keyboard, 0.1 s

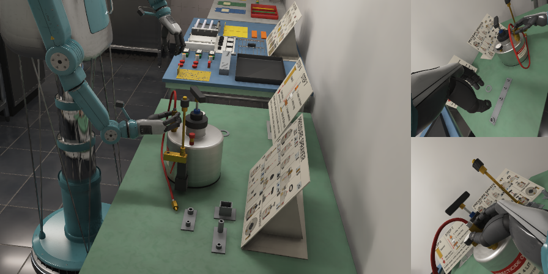R -67 644 1321, 64 -7 76, 76 -5 -65, 15, tips 18 31 124, 24 62 125, 7 61 125. L -104 529 1689, 0 100 0, -81 0 58, 39, tips 15 -20 124, 23 -74 126, 6 -74 125. Base. Camera 868, 3 48 88, 100 -6 0

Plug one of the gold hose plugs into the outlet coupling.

R> a1 r2 s1 z4 thumb 0 -1 1 index 0 2 0 middle 0 2 1
